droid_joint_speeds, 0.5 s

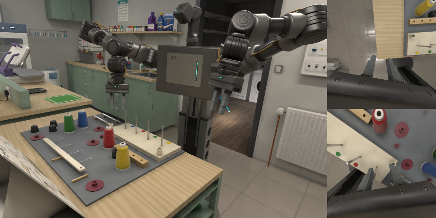R joints 116 34 -113 132 -67 5 -30, 425 -208 159, 8 6 -99, 59 -81 0, 42. L joints 133 49 -117 123 -72 18 -46, 472 310 266, 18 -10 -98, -48 -88 0, 30. Torso joints 777. Base. Camera 1160 506 476, -82 -49 -30, -53 85 4

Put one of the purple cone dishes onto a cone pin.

[-0.33, 0.29, -0.10, -0.58, 0.47, -0.19, -1.35, 0.62, 0.00, 0.00, 0.00, 0.00, 0.00, 0.00, 0.00, 0.73, -0.001, 0.000, 0.000, 0.000]
